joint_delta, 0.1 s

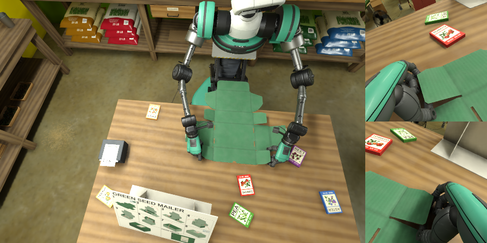R joints 58 21 -29 66 43 -61 20, 707 -155 783, -1 34 -94, 100 2 -1, 15, tips 17 26 106, 17 69 107, 6 43 74, -10 40 66, -21 39 60. L joints 59 31 -37 69 51 -57 24, 699 196 782, 0 -34 -94, -100 -1 0, 15, tips 17 -25 107, 17 -69 108, 6 -43 74, -10 -40 66, -22 -39 60. Torso joints 181. Base. Camera 969 -195 1778, -40 -8 -91, -12 99 -4

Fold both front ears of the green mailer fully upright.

R509496498514492482517500t500500500i500500500m500500499r500500500l499500500 L510497499514492482517501t501500500i500500500m500500499r500500500l500500500 B500500500
